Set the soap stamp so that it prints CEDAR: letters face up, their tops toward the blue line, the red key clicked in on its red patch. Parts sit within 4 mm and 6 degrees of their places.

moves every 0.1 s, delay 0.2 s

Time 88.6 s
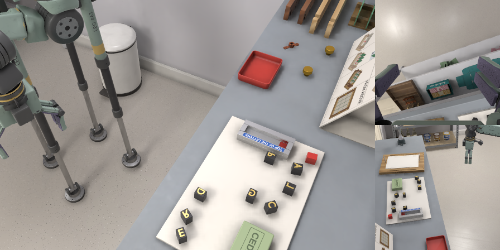C550 R416663377500600500575500566120e345630424

hold
B504502500
B513507500
B526513500
B539519500
B549524500
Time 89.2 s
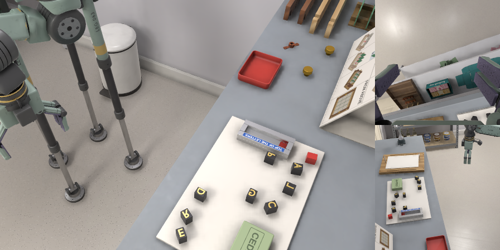C550 R421662375500600500575500566120e350630422

B555527500
B556527500
B554526500
B548523499
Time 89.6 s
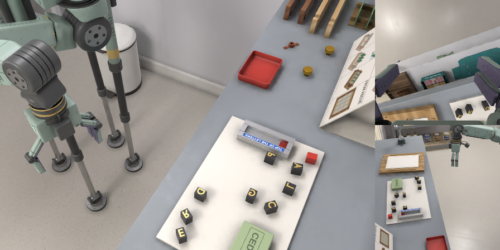C550 R444663365500600500575500567120e373630413

B538518500
B527513500
B514507500
hold
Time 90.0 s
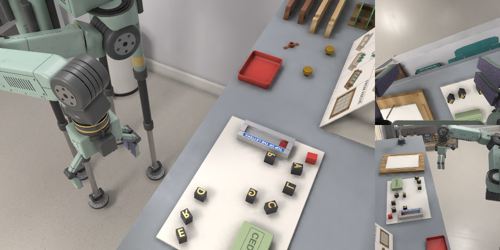C550 R462663358500600500575500566120e391630405

hold
hold
hold
hold
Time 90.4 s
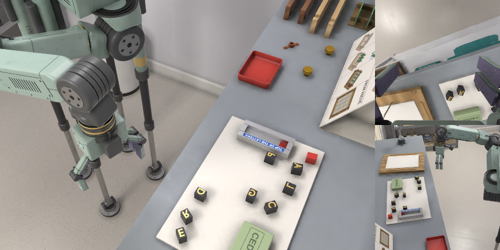C550 R462662357500600500575500566120e391630405

hold
R509500499500501500460
R521500498500503500460
R539500497500506500460
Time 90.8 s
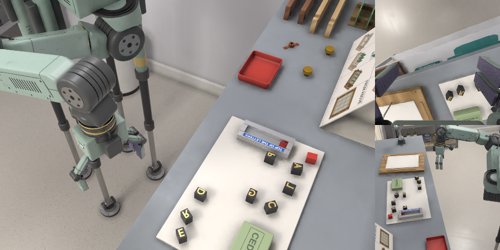C550 R463663357500600500575500566120e392630405

R554500496500508500460
R563500495500509500460
R566500494500509500460
R567500494500510500460
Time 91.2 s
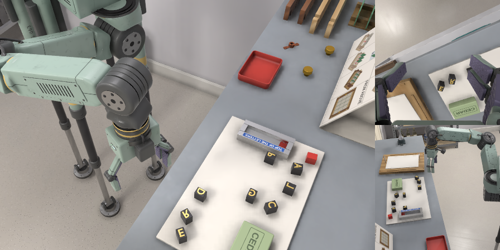C550 R484663356500600500582500558094e407626394

R568500494499510499460
R568500495499510499460
R567502495499510499466
R569510494499510499500e562498489
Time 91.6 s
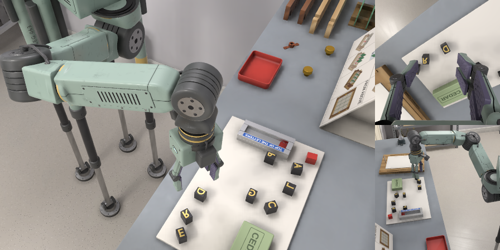C550 R512663353499600501589500545057e431622385

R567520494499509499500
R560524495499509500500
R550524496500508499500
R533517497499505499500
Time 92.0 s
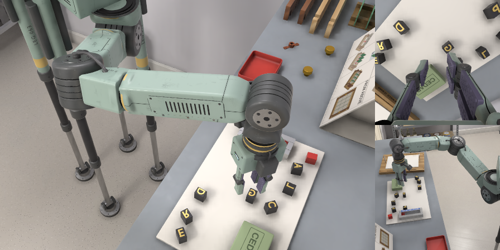C550 R540669351499600500595501533032e456624381

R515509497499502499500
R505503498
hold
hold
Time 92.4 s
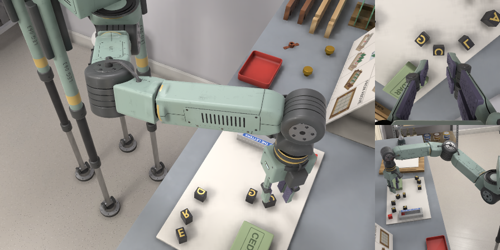C550 R549674350500600500596500528032e465627381

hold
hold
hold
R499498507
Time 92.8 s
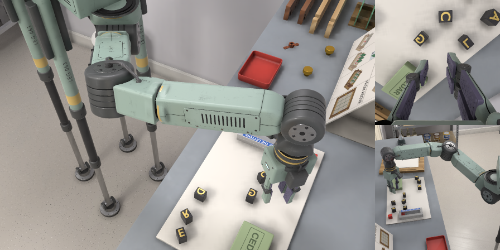C550 R549674350500600500596500528032e465627381

R499497516500499500500
R498496530500497500500
R496496540500496500500
R496498543500496500500
